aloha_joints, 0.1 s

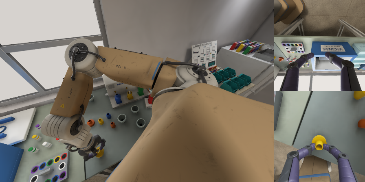R joints 99 -5 -124 106 -54 -1 -60, 284 -69 54, -1 0 -100, -20 -98 0, 15, tips 0 -17 145, 0 15 145. L joints 104 74 -94 115 -72 2 11, 411 381 221, 36 -22 -91, 52 85 0, 30, tips 0 24 146, 0 -23 146. Torso joints 560. Base. Head -61 45. Camera 57 -68 611, 34 -62 -71, -88 -48 0
[1.811, 1.285, -1.642, 2.002, -1.251, 0.039, 0.191, 0.24, 0.000, 0.024, 0.146, 0.000, -0.023, 0.146, 1.720, -0.086, -2.170, 1.852, -0.941, -0.023, -1.053, 0.12, 0.000, -0.017, 0.145, 0.000, 0.015, 0.145, 0.560, 0.000, 0.000, 0.000, -1.069, 0.794]

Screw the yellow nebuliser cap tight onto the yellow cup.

[1.811, 1.285, -1.642, 2.003, -1.251, 0.038, 0.192, 0.24, 0.000, 0.024, 0.146, 0.000, -0.022, 0.146, 1.814, -0.028, -2.109, 1.943, -0.978, 0.034, -1.023, 0.00, 0.000, 0.004, 0.135, 0.000, -0.015, 0.130, 0.560, 0.000, 0.000, 0.000, -1.067, 0.794]
